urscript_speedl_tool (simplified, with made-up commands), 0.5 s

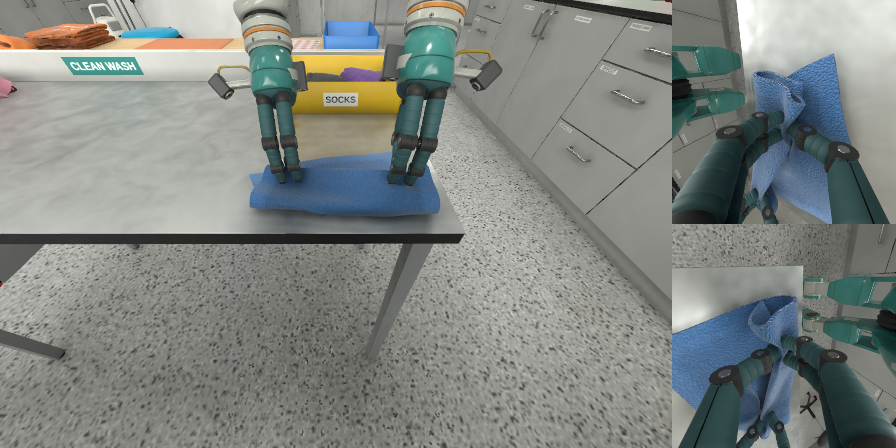R 86 182 258, -11 89 -43, 0 -44 -90, 0, tips 0 -12 147, 12 4 148, -12 6 147. L -68 202 290, 11 86 -50, 0 51 86, 2, tips 0 11 146, 12 -8 148, -12 -8 148. Base. Head 0 48. Camera 1037, 0 74 67, 100 0 0

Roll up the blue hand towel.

right: speedl(in_tool([0.000, -0.001, -0.001, 0.00, 0.00, 0.00]), a=5)
right: rq_move(255)
right: set_thumb([0.000, 0.000, 0.000])
right: set_index([0.000, 0.000, 0.000])
right: set_middle([0.000, 0.000, 0.000])
left: speedl(in_tool([0.001, 0.003, 0.001, 0.00, 0.00, 0.00]), a=5)
left: rq_move(255)
left: set_thumb([0.000, 0.000, 0.000])
left: set_index([0.000, 0.000, 0.000])
left: set_middle([0.000, 0.000, 0.000])
set_base([0.000, 0.000, 0.000])
set_head([0.00, 0.00])
